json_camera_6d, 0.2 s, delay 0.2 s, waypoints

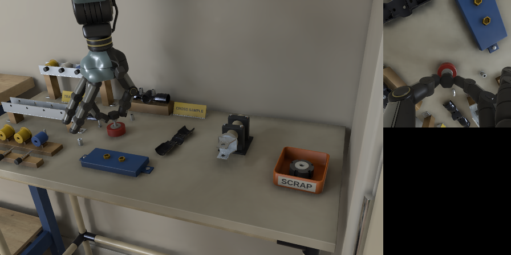R -209 -41 997, 7 87 49, -84 32 -45, 26, tips 0 -26 176, 30 114 166, 0 23 178, -30 115 165. Camera 500, -6 -87 -49
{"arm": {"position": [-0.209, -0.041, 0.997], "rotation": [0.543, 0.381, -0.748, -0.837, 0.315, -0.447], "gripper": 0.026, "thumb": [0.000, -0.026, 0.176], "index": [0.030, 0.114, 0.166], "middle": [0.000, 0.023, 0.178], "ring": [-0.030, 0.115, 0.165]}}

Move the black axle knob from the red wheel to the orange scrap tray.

{"arm": {"position": [-0.204, -0.089, 0.965], "rotation": [0.543, 0.381, -0.748, -0.837, 0.316, -0.447], "gripper": 0.011, "thumb": [0.000, -0.014, 0.172], "index": [0.030, 0.108, 0.170], "middle": [0.000, 0.005, 0.171], "ring": [-0.030, 0.106, 0.171]}}
